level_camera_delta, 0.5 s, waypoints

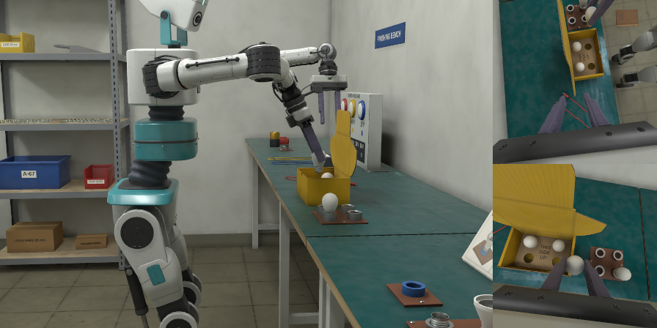R 229 233 1664, 42 91 2, 6 -1 -100, 44. L 307 140 1963, 2 97 -26, -100 0 -7, 45. Base. Camera 393, 0 15 99, 100 0 0

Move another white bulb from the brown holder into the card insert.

R496518654501500500497 L500500500 B500500500
